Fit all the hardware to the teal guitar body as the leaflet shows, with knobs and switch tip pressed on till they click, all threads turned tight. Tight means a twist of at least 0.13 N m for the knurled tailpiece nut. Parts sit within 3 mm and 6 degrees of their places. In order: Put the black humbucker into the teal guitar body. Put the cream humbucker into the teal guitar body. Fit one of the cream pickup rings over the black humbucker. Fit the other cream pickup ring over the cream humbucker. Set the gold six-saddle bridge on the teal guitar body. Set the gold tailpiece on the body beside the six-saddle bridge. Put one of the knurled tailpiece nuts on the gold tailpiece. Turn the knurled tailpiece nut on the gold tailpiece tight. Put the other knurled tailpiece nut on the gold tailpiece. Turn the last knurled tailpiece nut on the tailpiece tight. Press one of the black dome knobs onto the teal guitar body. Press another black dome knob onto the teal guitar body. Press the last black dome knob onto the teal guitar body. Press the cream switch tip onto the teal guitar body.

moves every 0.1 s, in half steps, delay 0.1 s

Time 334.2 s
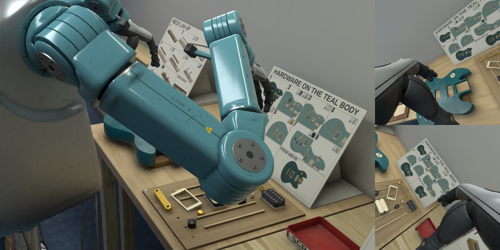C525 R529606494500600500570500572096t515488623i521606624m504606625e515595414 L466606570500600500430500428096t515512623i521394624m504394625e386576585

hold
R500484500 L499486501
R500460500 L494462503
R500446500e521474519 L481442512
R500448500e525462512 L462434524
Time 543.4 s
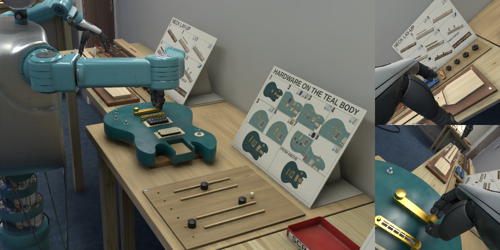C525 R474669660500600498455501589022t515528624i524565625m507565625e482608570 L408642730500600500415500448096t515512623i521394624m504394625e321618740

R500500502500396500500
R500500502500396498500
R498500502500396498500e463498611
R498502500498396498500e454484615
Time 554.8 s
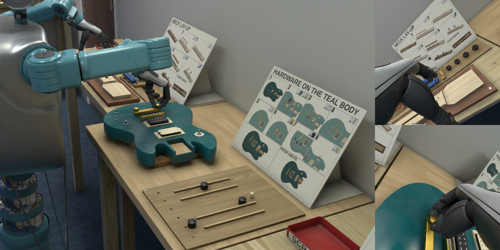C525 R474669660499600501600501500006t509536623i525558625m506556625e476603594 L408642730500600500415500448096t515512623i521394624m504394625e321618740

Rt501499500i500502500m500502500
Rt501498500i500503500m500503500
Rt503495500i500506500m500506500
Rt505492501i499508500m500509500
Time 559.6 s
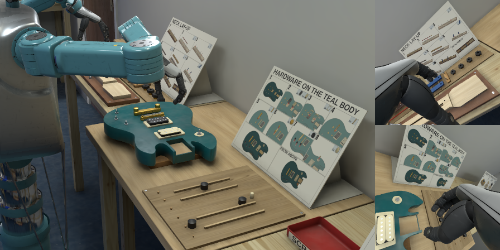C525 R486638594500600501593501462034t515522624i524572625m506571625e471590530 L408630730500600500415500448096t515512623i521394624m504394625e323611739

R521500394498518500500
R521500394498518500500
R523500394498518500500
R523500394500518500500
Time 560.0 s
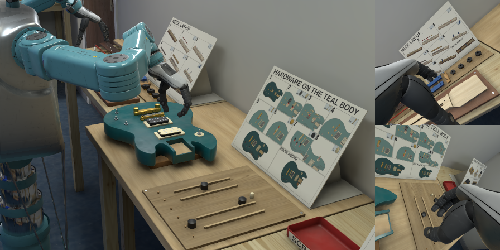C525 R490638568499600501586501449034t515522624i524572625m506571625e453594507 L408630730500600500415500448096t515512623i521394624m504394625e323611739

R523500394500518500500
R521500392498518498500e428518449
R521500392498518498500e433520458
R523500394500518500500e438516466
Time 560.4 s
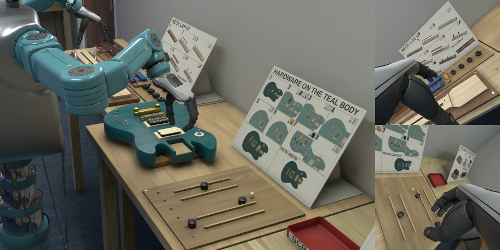C525 R494638548499600501579501439034t515522624i524572625m506571625e441596498 L408630730500600500415500448096t515512623i521394624m504394625e323611739

R521502394500518500500e442512472
R521512396498518498500e448512477
R520526402498518498500
R519552417498518500500
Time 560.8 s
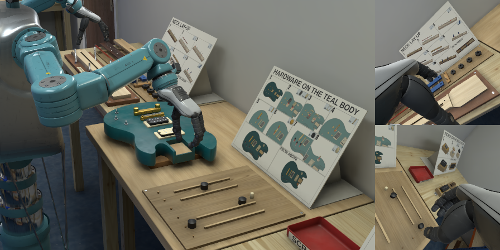C525 R499640522500600500569501428034t515522624i524572625m506571625e426600492 L408630730500600500415500448096t515512623i521394624m504394625e323611739

R514578435498518500500
R509594455500518498500
R504600474500518498500e510504503
R503596486500516498500e522504507
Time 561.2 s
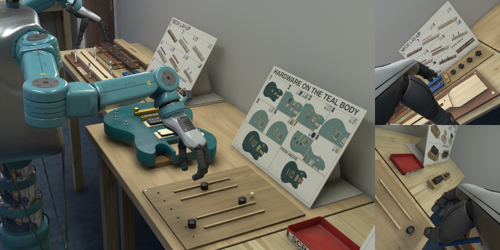C525 R501656510499600500559501419034t515522624i524572625m506571625e425600491 L408630730500600500415500448096t515512623i521394624m504394625e323611739

R502586494500514498500e529502508
R502566498500510498500e529498510
R500550500e523500509
R500528500500502500500e512500505
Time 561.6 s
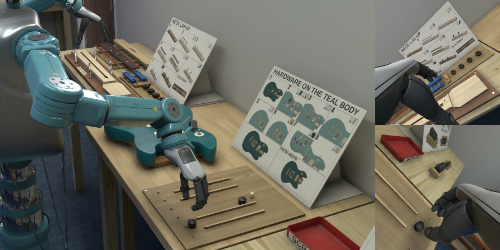C525 R501672508500600500552500415034t515522624i524572625m506571625e429600493 L408630730500600500415500448096t515512623i521394624m504394625e323611739

Re504500502
hold
hold
hold
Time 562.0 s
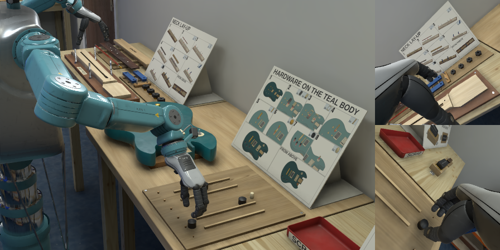C525 R501676508500600500551500414034t515522624i524572625m506571625e431600493 L408630730500600500415500448096t515512623i521394624m504394625e323611739

R502510502500506500500
R502520502500512500500
R502532500500512500500
R502538500500510500500
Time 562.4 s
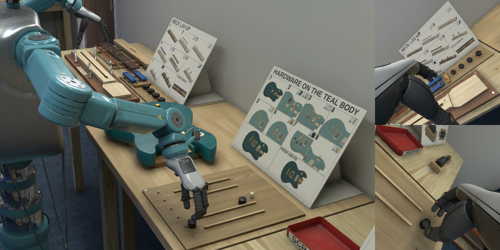C525 R502680508500600500546500411034t515522624i524572625m506571625e434600495 L408630730500600500415500448096t515512623i521394624m504394625e323611739

R500536500
R500530500
R500518500
hold
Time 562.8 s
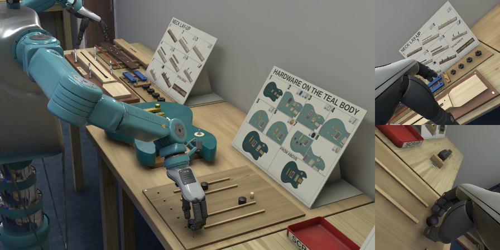C525 R502686508500600500543500410034t515522624i524572625m506571625e438600497 L408630730500600500415500448096t515512623i521394624m504394625e323611739

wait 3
Rt500504500i500497500m500498500
Rt500506500i500495500m500496500
hold
Rt500505500i500495500m500496500
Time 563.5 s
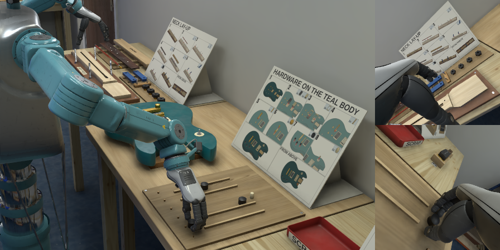C525 R502686508500600500544500410030t515525624i524569625m506570625e438600497 L408630730500600500415500448096t515512623i521394624m504394625e323611739

Rt500504500i500495500m500496500
Rt500504500i500495500m500496500
Rt500504500i499495500m500496500
Rt499504500i499495500m500496500
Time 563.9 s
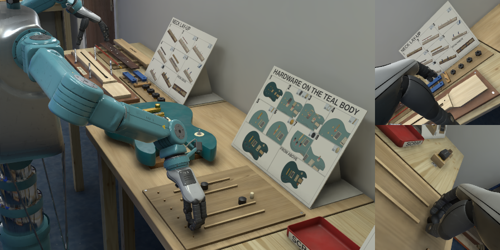C525 R502686508500600500544500410018t516531625i524563625m506564625e438600497 L408630730500600500415500448096t515512623i521394624m504394625e323611739

Rt499500500i500499500m500501500
Rt500508498i499497499m500498499
Rt502515495i499494498m500495498
Rt502520493i498491497m500491497
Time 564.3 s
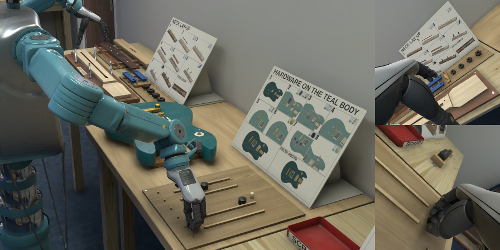C525 R502686508500600500544500410016t515532625i524561626m506564625e438600497 L408630730500600500415500448096t515512623i521394624m504394625e323611739

R500496500
R500474500i498489496m500490496
R500448502500496500500t501514495i499491497m500492497
R499426512500476500500t501511497i499492498m500493498e454500477
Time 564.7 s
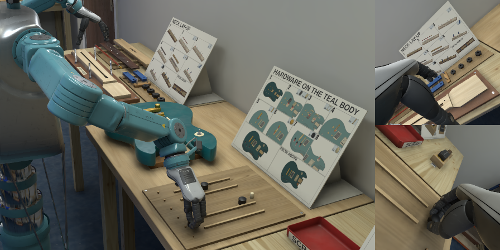C525 R502682508500600500544500410013t516534624i524561625m506563625e435600495 L408630730500600500415500448096t515512623i521394624m504394625e323611739

R498414528500456500500i499493498e442502474
R496418554500446500500t501514496i498492498m499492497e453504481
R493434579500442500500t501517494i498492497
R492456595500442500500t502519493i498491497m500491496
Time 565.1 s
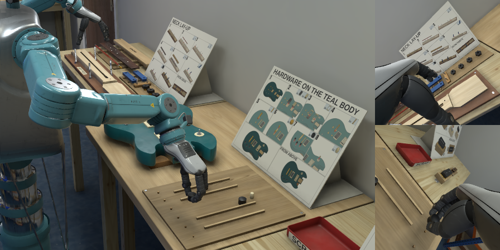C525 R501665517500600500570500429013t516533624i524560626m506562625e426600492 L408630730500600500415500448096t515512623i521394624m504394625e323611739

R491474603500442500500
R487486607500442500500m500491496
R485494607502444502500t501518494
R481498607502442502500
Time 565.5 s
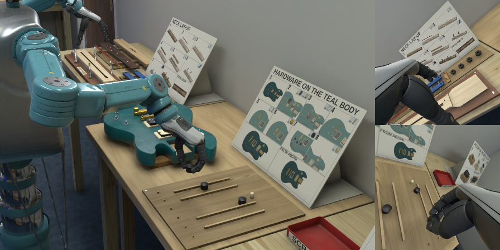C525 R500660539500600499594499465012t516534624i524560626m506562625e430599493 L408630730500600500415500448096t515512623i521394624m504394625e323611739

R479500608502442500500e533500514
R475500606502442500500e533502518
R469500604502440500500e535500520
R465500603502440500500e540496521
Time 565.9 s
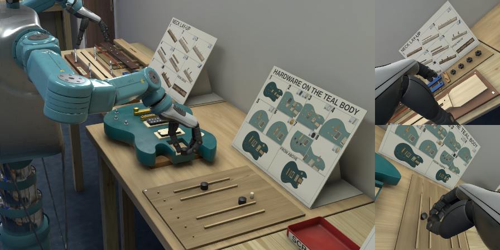C525 R495660562500600500600500507012t516534624i524560625m506562625e437599496 L408630730500600500415500448096t515512623i521394624m504394625e323611739

R459500601500440500500e542498525
R454500599500440500500
R450500595502440500500
R444500592502442500500
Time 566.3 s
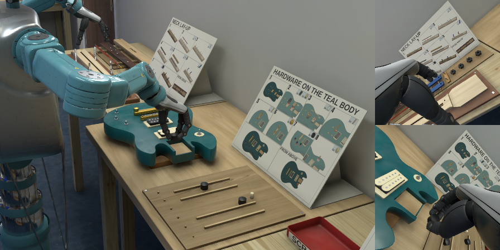C525 R487660584500600500587500550012t516534624i524560625m506562625e447598502 L408630730500600500415500448096t515512623i521394624m504394625e323611739

R440500590502442500500
R436500588500442502500t500515495i499492497m500493497
R434500587500442502500t500517494m500492496e556490556
R431500583502442500500t500515495m500493497
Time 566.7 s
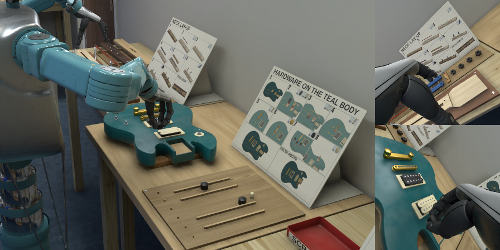C525 R476660601500600500562500578012t516534624i524560625m506562625e456598510 L408630730500600500415500448096t515512623i521394624m504394625e323611739

R429500581502442500500t501517494i498492497m500491496
R425502579500444500500i498491497
R427504577502444500500
R432510569502450500500t501515495i498493498m500492497
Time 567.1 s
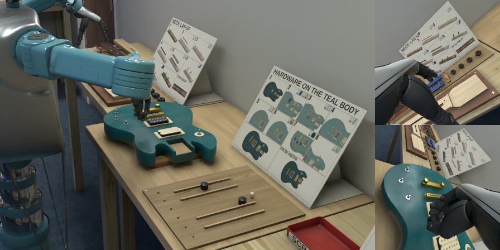C525 R459660621500600500519500598012t515534624i525560625m506562625e470596529 L408630730500600500415500448096t515512623i521394624m504394625e323611739

R442518556500456500500t501517494i498492497m500491496e531498580
R464530534500470500500i498491497e520504553
R485536515502484502500e508512524
R494526504502494502500t501515495i498492497m499492496e503514508
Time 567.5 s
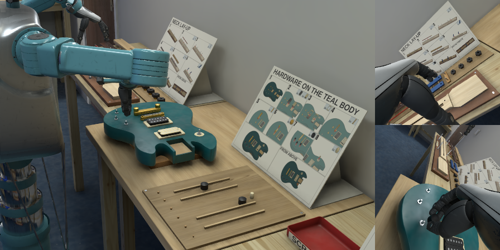C525 R449665631500600501491499600012t515534624i525560625m507562625e475598541 L408630731500600500415500448096t515512623i521394624m504394625e323611739

Rt501512496i498494498m499493497
R500500500
hold
Rm500494498
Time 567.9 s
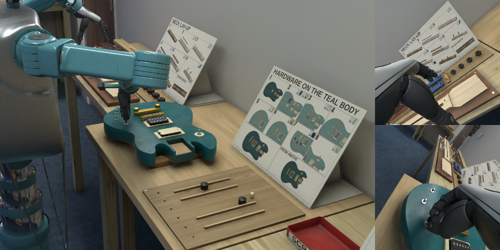C525 R448667632500600501489499599013t515533624i524560625m506562625e475598542 L408630730500600500415500448096t515512623i521394624m504394625e323611739

hold
R500502498
R500506496500500502500
R500510496498500504500
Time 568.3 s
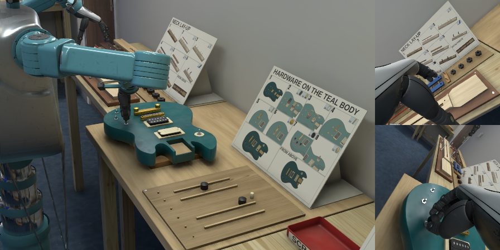C525 R448667631499600502489498599013t515533624i524560625m506562625e475599541 L408630730500600500415500448096t515512623i521394624m504394625e323611739

R500514498
R500510500
R500506500
hold
